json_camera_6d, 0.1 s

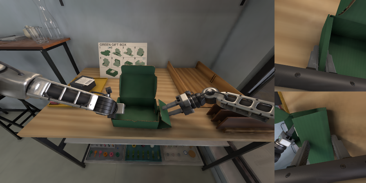R 161 106 496, -82 42 40, 58 64 51, 52. L -115 109 533, 3 28 96, 100 4 -5, 9. Base. Head 0 40. Camera 449, 0 -77 -64
{"right": {"position": [0.161, 0.106, 0.496], "rotation": [0.040, -0.644, 0.764, 0.576, 0.640, 0.509], "gripper": 0.052}, "left": {"position": [-0.115, 0.109, 0.533], "rotation": [0.050, -0.959, 0.278, 0.998, 0.039, -0.047], "gripper": 0.009}, "base": [0.000, 0.000, 0.000], "head": [-0.001, 0.700]}

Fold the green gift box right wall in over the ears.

{"right": {"position": [0.136, 0.093, 0.488], "rotation": [0.041, -0.644, 0.764, 0.596, 0.629, 0.499], "gripper": 0.052}, "left": {"position": [-0.115, 0.116, 0.541], "rotation": [0.048, -0.965, 0.256, 0.998, 0.037, -0.047], "gripper": 0.008}, "base": [0.000, 0.000, 0.001], "head": [0.001, 0.699]}
